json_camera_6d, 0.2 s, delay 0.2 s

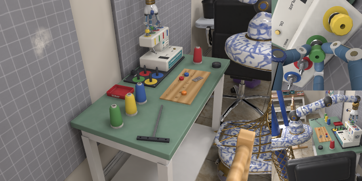R 103 -404 1639, 9 86 49, -88 -16 44, 20, tips 0 -18 146, 18 7 146, -12 12 146. Base. Camera 1470, -10 -86 -50
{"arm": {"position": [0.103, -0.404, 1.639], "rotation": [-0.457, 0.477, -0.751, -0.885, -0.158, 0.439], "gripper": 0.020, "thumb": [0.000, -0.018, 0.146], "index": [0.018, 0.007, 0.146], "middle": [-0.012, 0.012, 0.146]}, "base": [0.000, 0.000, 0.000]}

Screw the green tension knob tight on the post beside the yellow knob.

{"arm": {"position": [0.104, -0.404, 1.638], "rotation": [-0.458, 0.477, -0.750, -0.884, -0.158, 0.440], "gripper": 0.024, "thumb": [0.000, -0.021, 0.146], "index": [0.019, 0.008, 0.146], "middle": [-0.014, 0.014, 0.146]}, "base": [0.000, 0.000, -0.001]}
